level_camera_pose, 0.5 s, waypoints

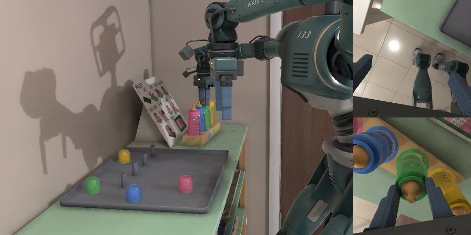R 116 313 2010, 0 100 1, -46 -1 89, 37. L 101 176 1011, 0 100 0, -2 0 100, 110. Base. Camera 468, -1 19 98, 100 3 0
R529578753500600501454499589037 L525544503500600500498500600110 B500500500

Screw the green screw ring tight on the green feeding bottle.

R529578753500600500416500554052
